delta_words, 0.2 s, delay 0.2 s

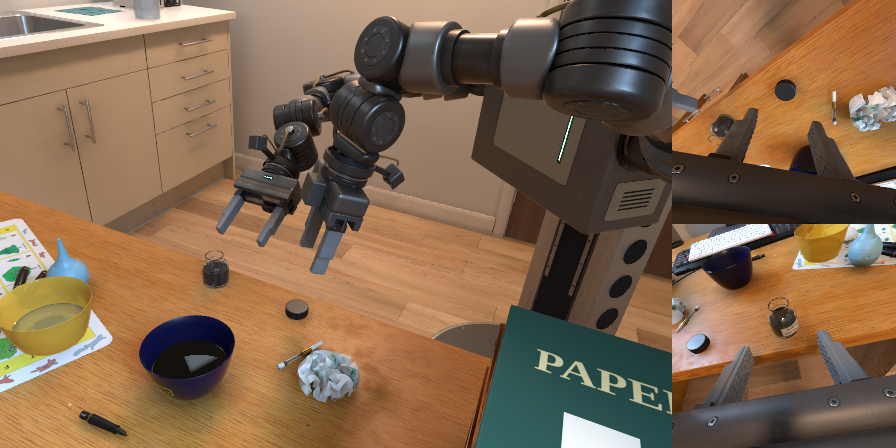R -133 447 745, -38 45 -81, -91 0 42, 71. L -8 392 609, -28 96 -5, 28 3 -96, 56. Camera 501, 3 49 87, 100 -6 0

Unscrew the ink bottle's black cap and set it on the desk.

R right 12 up 22 away 26 tipaway 5 tipright 3 L right 30 up 27 away 4 tipnear 2 cw 4 tipleft 8
